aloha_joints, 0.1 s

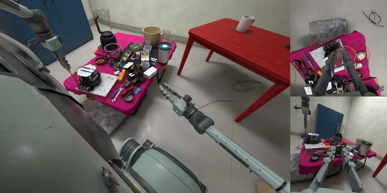R joints 42 20 -85 88 -144 -13 -171, 498 224 176, 29 96 0, 96 -29 0, 20. L joints 9 112 -59 73 134 -55 144, 266 760 198, 1 0 -100, -17 99 0, 20. Torso joints 21. Camera 127 48 604, 48 39 -78, 63 -78 0
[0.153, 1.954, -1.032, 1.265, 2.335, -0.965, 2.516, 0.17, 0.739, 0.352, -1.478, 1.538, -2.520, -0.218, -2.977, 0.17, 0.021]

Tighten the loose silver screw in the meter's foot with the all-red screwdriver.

[0.158, 1.953, -1.032, 1.268, 2.329, -0.966, 2.495, 0.00, 0.739, 0.352, -1.478, 1.538, -2.520, -0.219, -2.977, 0.17, 0.021]
